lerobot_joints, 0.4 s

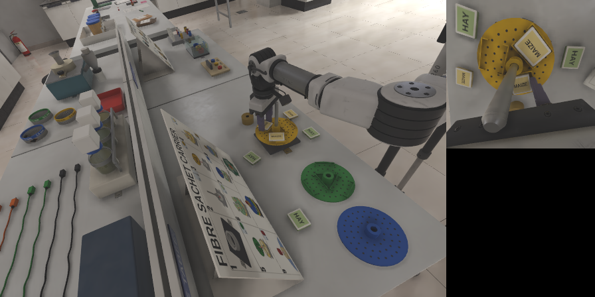R joints -14 94 92 99 85 86 155, 660 -307 58, -2 -2 -100, 86 51 -3, 40. Torso joints 595. Base. Camera 955 234 563, -16 -70 -70, -92 37 -16
{"j1.pos": -13.8, "j2.pos": 93.8, "j3.pos": 92.5, "j4.pos": 98.8, "j5.pos": 85.4, "j6.pos": 86.2, "j7.pos": 154.7, "grip.pos": 37, "t1.pos": 595.3, "forward.pos": 0.0, "left.pos": 0.0, "turn_left.pos": 0.0}

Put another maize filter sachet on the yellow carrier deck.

{"j1.pos": -13.8, "j2.pos": 93.8, "j3.pos": 92.5, "j4.pos": 98.8, "j5.pos": 85.4, "j6.pos": 86.2, "j7.pos": 154.7, "grip.pos": 56, "t1.pos": 595.3, "forward.pos": -0.1, "left.pos": 0.0, "turn_left.pos": 0.0}
